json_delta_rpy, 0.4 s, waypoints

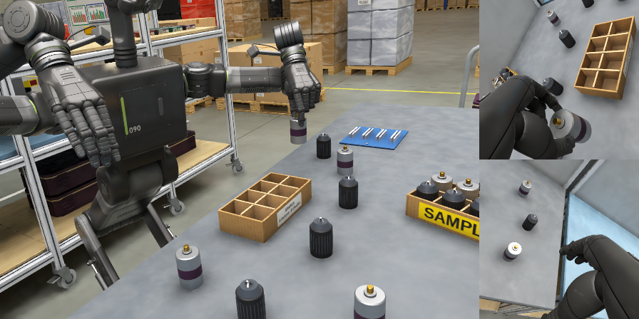R 498 -304 252, 0 0 -100, 100 0 0, 96, tips 15 -12 123, 21 106 124, 4 106 125, -13 107 122, -28 104 102. L 468 229 164, 0 0 -100, -86 52 0, 21, tips 15 -22 124, 15 -72 125, 7 -44 64, -10 -41 57, -21 -40 52. Base. Camera 1139 -531 456, -72 59 -36, 66 75 -9

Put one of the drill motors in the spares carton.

{"right": {"position": {"x": -0.2, "y": -0.7, "z": 0.6}, "thumb": {"thumb_x": -0.1, "thumb_y": 0.0, "thumb_z": 0.0}}, "left": {"position": {"x": 47.1, "y": -82.5, "z": 1.9}, "rotation": {"roll": 0.3, "pitch": -0.1, "yaw": 3.7}, "grip": 0.06, "thumb": {"thumb_x": 1.3, "thumb_y": -19.2, "thumb_z": -4.4}, "index": {"index_x": 2.2, "index_y": 19.0, "index_z": -4.5}, "middle": {"middle_x": 0.0, "middle_y": -1.0, "middle_z": -1.7}, "ring": {"ring_x": -0.6, "ring_y": -2.6, "ring_z": -1.5}, "little": {"little_x": -0.3, "little_y": -1.8, "little_z": -1.6}}, "base": {"forward": 0.0, "left": -0.1, "turn_left": 0.0}}
